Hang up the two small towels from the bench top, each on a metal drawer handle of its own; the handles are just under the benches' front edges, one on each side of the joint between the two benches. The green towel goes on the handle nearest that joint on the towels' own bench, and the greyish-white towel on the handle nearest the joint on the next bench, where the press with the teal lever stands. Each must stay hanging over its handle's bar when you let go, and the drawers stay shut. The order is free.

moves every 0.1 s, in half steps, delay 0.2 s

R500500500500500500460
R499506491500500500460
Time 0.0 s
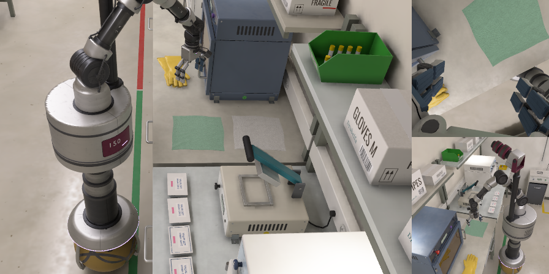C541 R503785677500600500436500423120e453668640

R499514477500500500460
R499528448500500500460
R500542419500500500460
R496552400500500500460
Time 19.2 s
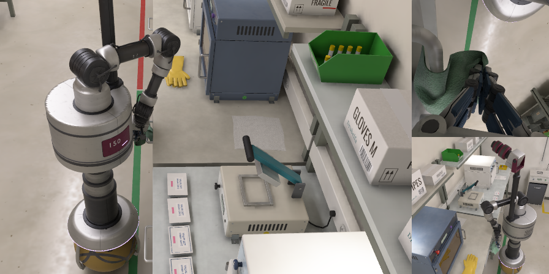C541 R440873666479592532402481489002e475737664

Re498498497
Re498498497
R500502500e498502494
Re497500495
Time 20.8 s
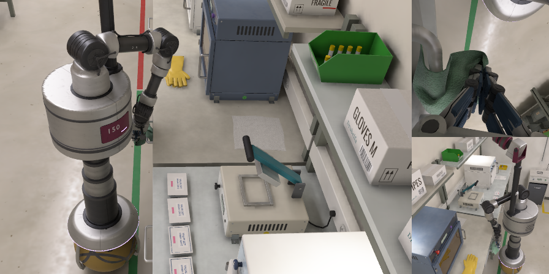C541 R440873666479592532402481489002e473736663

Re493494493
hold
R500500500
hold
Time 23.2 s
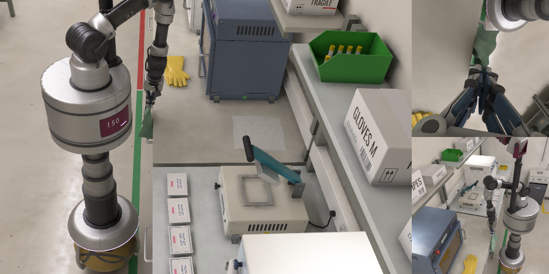C541 R459817667487598516401488491002e470674659

R544448502496500491500
R541454504496500493500
R538460504497500495500
R538462504497502495500
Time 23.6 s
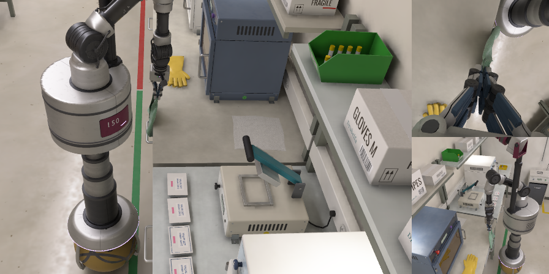C541 R468806668493599512401494491002e465662654

R537464502497502495500
R541462504
R541462504497500495500
R535468503
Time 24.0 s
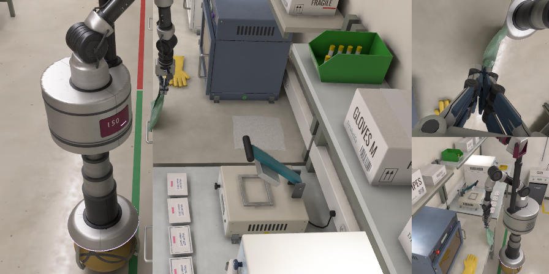C541 R475799668496599510400497492002e463656650

R524478501498500497500
R514488500
R504496499
hold
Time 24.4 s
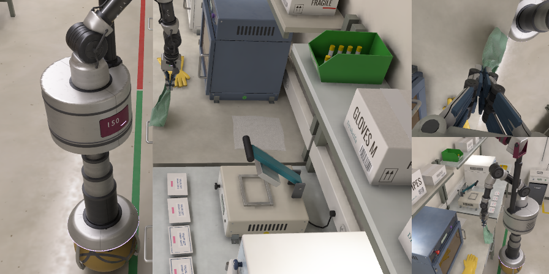C541 R481793669498600509400499492002e462651647

hold
hold
hold
hold
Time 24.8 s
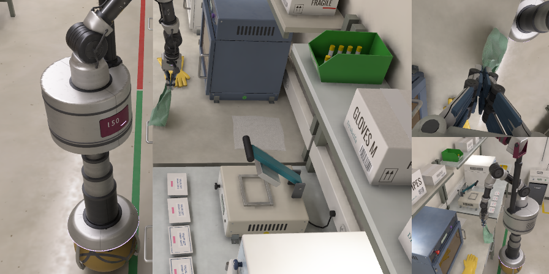C541 R482793669498600509400499492002e461651647

hold
hold
hold
hold
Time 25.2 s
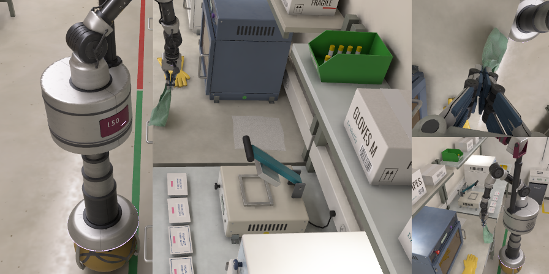C541 R482793669498600509400499492002e461651647

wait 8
R500494500e502494503
R500482500e502482503
R500464500e501464502
R500450500e497452499
R500438500e492442496
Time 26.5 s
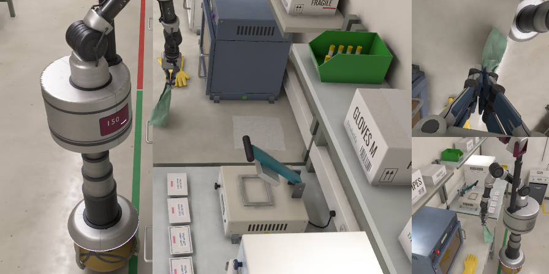C541 R482791669498600509400499492002e462650647

R500444500e493446497
R500452500e497452499
R500458500e501456502
R500454500e501454502
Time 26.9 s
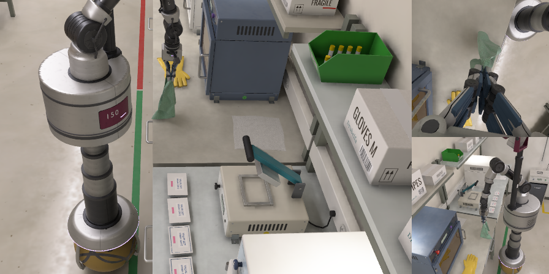C541 R482780669499600509400499492002e461640646

R500452500e501452502
R499456498e502454503
R500466500e506464506
Re506478506
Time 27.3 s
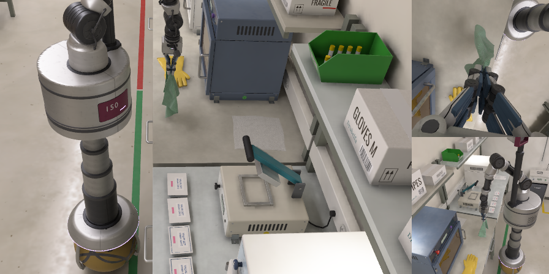C541 R481771669498600509400499492002e461631647

R501494502
R500500500
hold
hold
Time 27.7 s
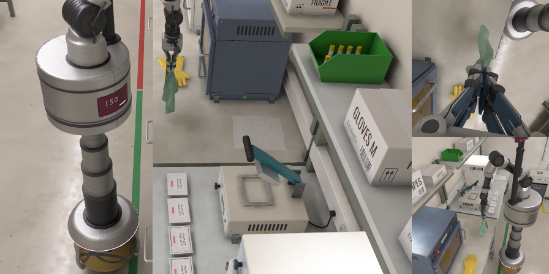C541 R482768669498600509400499492002e462626647

hold
hold
hold
hold
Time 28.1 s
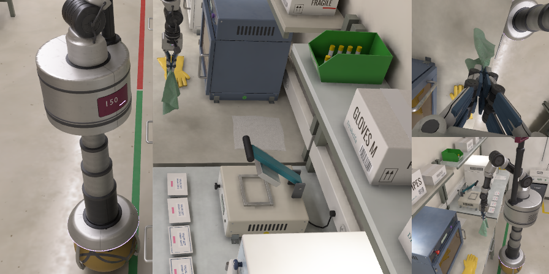C541 R482768669498600509400499492002e462626647

hold
hold
hold
hold
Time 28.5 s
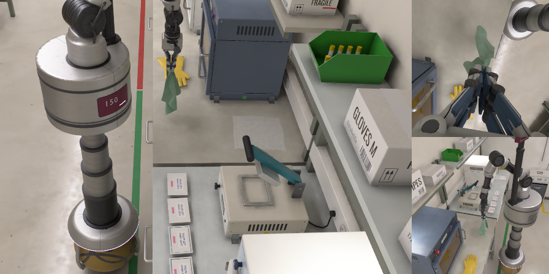C541 R482768669498600509400499492002e462626647

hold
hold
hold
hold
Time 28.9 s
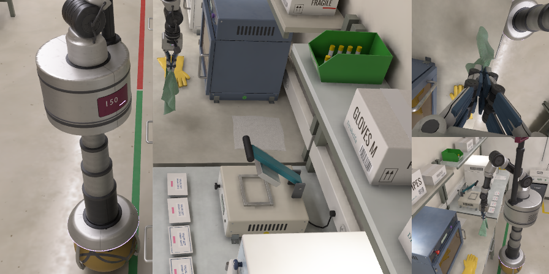C541 R482768669498600509400499492002e462626647

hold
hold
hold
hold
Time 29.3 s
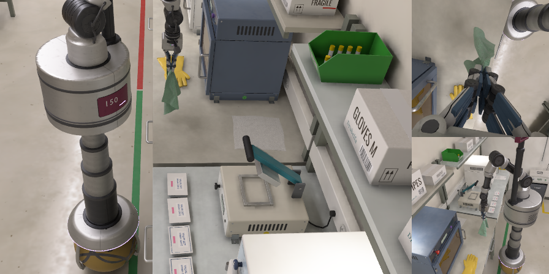C541 R482768669498600509400499492002e462626647

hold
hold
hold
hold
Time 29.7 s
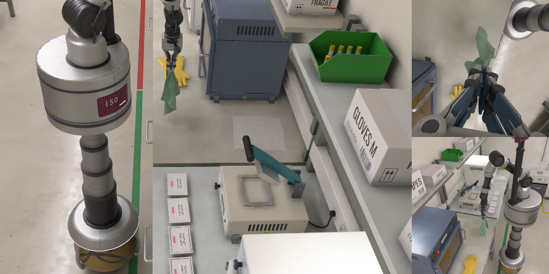C541 R482768669498600509400499492002e462626647

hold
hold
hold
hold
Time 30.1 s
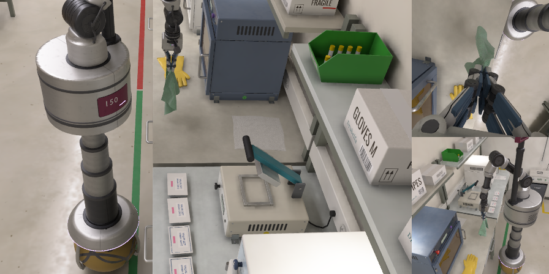C541 R482768669498600509400499492002e462626647

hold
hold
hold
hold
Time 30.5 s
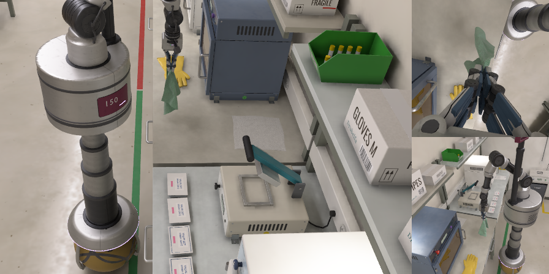C541 R482768669498600509400499492002e462626647

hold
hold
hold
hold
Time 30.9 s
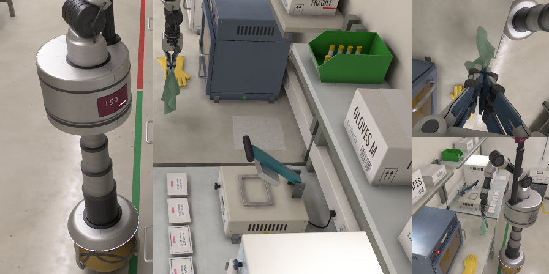C541 R482768669498600509400499492002e462626647

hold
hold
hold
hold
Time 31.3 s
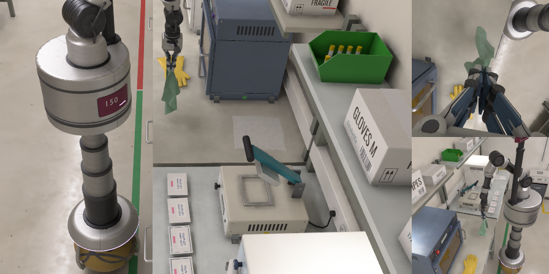C541 R482768669498600509400499492002e462626647

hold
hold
R499500498499498498500
R499502496498486497500
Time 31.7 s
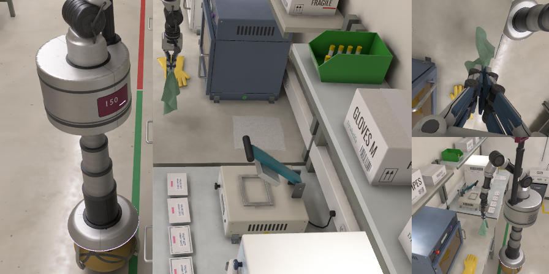C541 R482768669498600509400499492002e462626647

R496502491497472495500
R496504486496458491500
R495504484497450488500
R493504483496444486500
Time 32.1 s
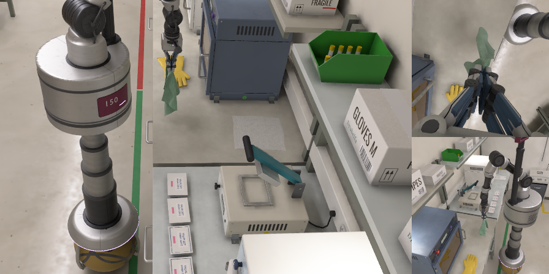C541 R481768668500600507402501481002e462626648

R491504482496438486500
R489506483497434485500
R487506484496432483500
R487506487496426486500
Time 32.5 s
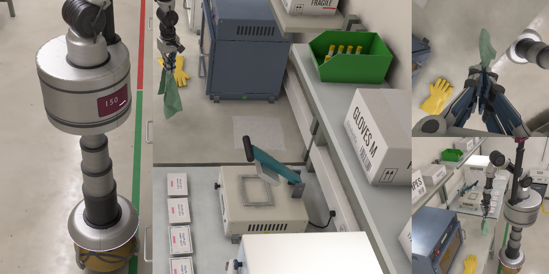C541 R480769665506600506416509446002e460625648

R485504491492422488500
R482504495492418491500
R479504497493416493500
R475504498494414494500
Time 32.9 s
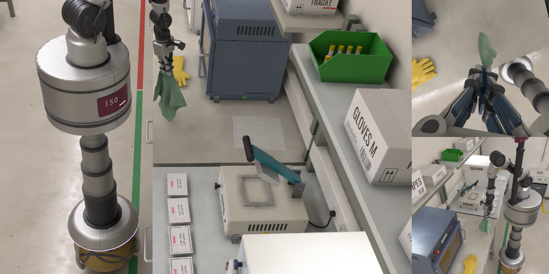C541 R477770663512599508453512413002e460625649

R472504497494414494500
R467504498495414496500
R467504498495414496500
R466502496496414498500
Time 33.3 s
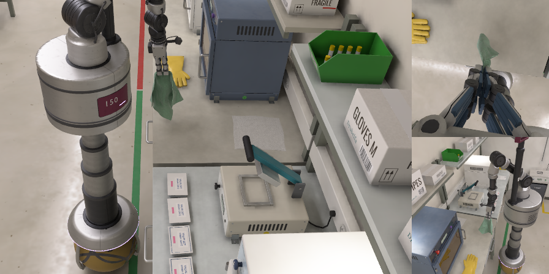C541 R472771662511599510507509401002e459626650

R469502496499418498500
R469500496502420499500
R468500499504422499500
R468500502504426499500
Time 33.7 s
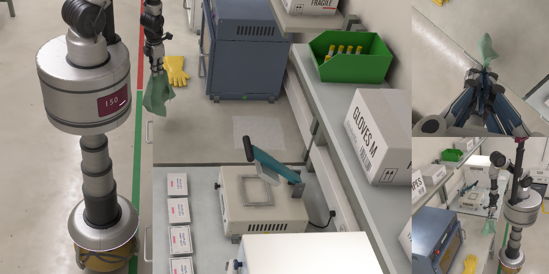C541 R466771661507599513559507419002e459626650

R469500504506430501500
R470502505506434501500
R472502504507438500500
R474502505507442500500
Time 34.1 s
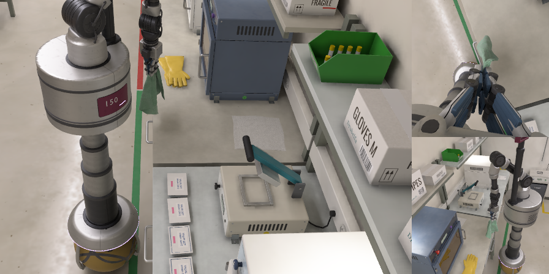C541 R460771662499598518590508456002e459626650

R474500505507446503500
R477500505507452503500
R482500505504460502500
R489500502503474501500
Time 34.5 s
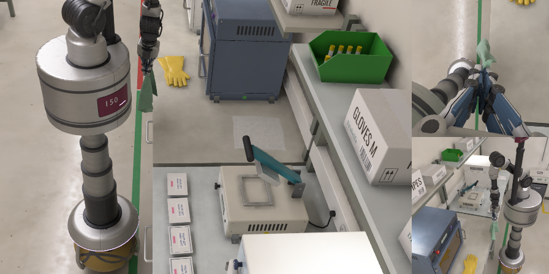C541 R455771663491598520599510493002e460626650

hold
hold
R500500500
R500500500500500500500
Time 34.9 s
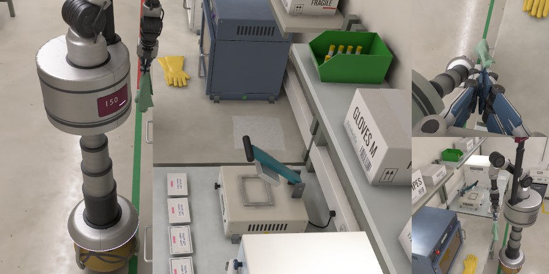C541 R453771663488597520599511508002e460627650

hold
hold
hold
hold
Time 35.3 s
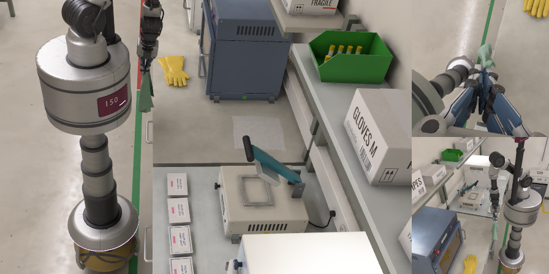C541 R453771663488597520599511508002e460627650

hold
hold
hold
hold
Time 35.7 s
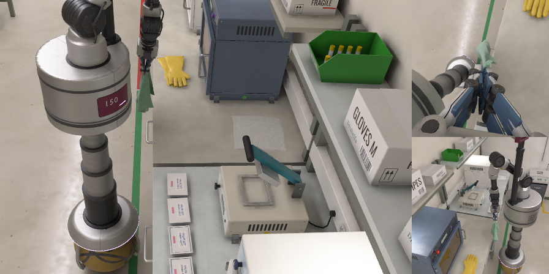C541 R453771663488597520599511508002e460627650

hold
hold
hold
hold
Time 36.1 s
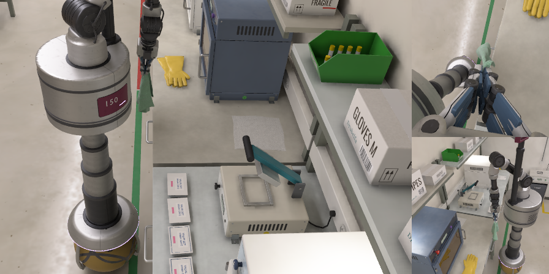C541 R453771663488597520599511508002e460627650

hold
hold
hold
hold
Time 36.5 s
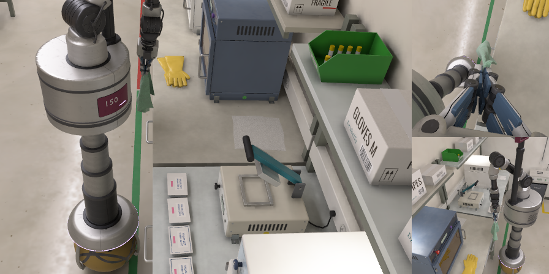C541 R453771663488597520599511508002e460627650

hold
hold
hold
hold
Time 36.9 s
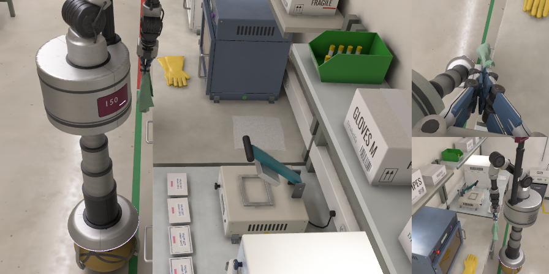C541 R453771663488597520599511508002e460627650

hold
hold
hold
R496508498
R492518496
